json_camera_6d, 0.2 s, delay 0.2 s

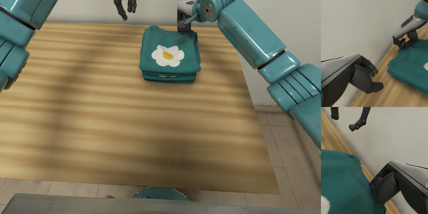R 77 -300 571, -11 27 96, -30 -93 22, 0, tips 21 44 80, 17 48 125, 7 44 75. L -109 -320 496, 8 48 87, -42 81 -41, 30, tips 15 -24 125, 21 -69 126, 4 -69 126. Base. Camera 1221, 0 -51 -86
{"right": {"position": [0.077, -0.300, 0.571], "rotation": [-0.948, 0.264, -0.178, -0.301, -0.927, 0.225], "gripper": 0.000, "thumb": [0.021, 0.044, 0.080], "index": [0.017, 0.048, 0.125], "middle": [0.007, 0.044, 0.075]}, "left": {"position": [-0.109, -0.320, 0.496], "rotation": [0.902, 0.338, -0.269, -0.425, 0.810, -0.405], "gripper": 0.030, "thumb": [0.015, -0.024, 0.125], "index": [0.021, -0.069, 0.126], "middle": [0.004, -0.069, 0.126]}, "base": [0.000, 0.000, 0.000]}

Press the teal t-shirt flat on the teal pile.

{"right": {"position": [0.077, -0.299, 0.574], "rotation": [-0.948, 0.265, -0.176, -0.300, -0.928, 0.221], "gripper": 0.000, "thumb": [0.021, 0.045, 0.080], "index": [0.017, 0.048, 0.125], "middle": [0.007, 0.044, 0.075]}, "left": {"position": [-0.109, -0.320, 0.496], "rotation": [0.902, 0.338, -0.269, -0.425, 0.810, -0.405], "gripper": 0.031, "thumb": [0.015, -0.024, 0.125], "index": [0.021, -0.069, 0.126], "middle": [0.004, -0.069, 0.126]}, "base": [0.000, 0.000, 0.000]}
